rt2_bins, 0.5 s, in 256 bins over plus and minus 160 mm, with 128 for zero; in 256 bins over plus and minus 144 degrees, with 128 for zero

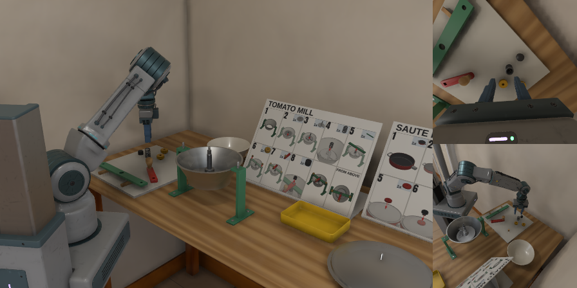R 628 -61 99, -1 0 -100, 98 20 -1, 41. Camera -849 -504 656, 93 11 -36, 12 -99 0

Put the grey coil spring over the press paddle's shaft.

0 136 135 111 128 128 130 161
